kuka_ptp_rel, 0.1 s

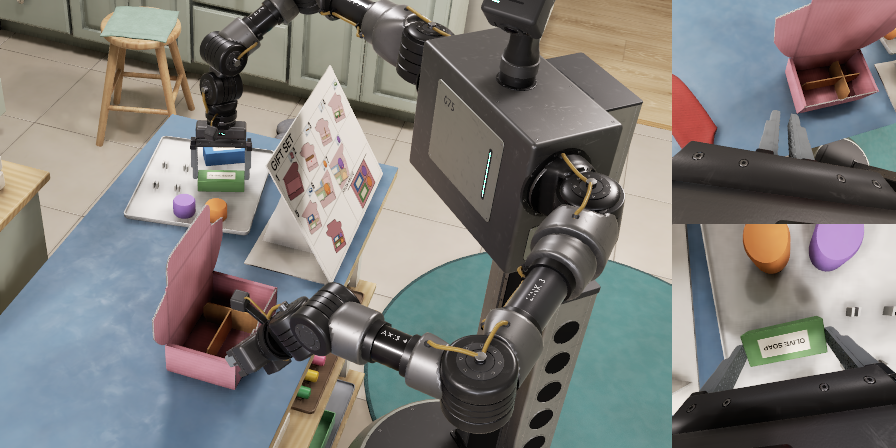R joints 95 81 -126 96 -52 7 -144, 397 -564 41, 7 18 -98, 93 -36 0, 106. L joints 82 38 -88 101 -48 -4 -98, 603 103 177, 25 -59 -77, -92 -40 0, 13. Torso joints 792. Base. Camera 1001 1154 1365, -37 -69 -62, -91 42 7

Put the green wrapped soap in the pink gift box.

R: PTP_REL {A1 1.79, A2 0.54, A3 1.20, A4 1.37, A5 -2.79, A6 -0.29, A7 1.82}
R: GRIP(100.8)
L: PTP_REL {A1 -0.01, A2 -0.01, A3 -0.01, A4 -0.08, A5 0.02, A6 0.05, A7 -0.05}
